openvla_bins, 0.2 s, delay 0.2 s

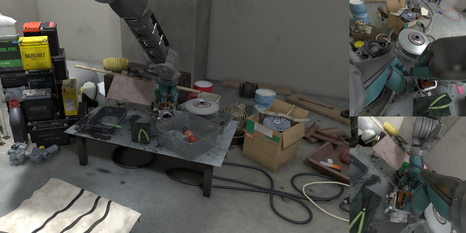R -36 -51 1276, -2 89 46, 10 -45 88, 4, tips 18 33 106, 18 61 108, 6 43 72, -10 41 65. L -40 -37 1324, -26 91 -32, -88 -36 -32, 17, tips 16 -24 124, 15 -67 125, 7 -45 63, -10 -43 56. Base. Camera 639, 2 -89 -46

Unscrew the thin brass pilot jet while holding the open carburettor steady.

127 127 128 127 195 163 9 128 128 128 128 128 128 128 128 128 128 128 128 128 128 128 128 128 128 5 128 128 128 128 128 128 128 128 128 128 128 128 128 128 128
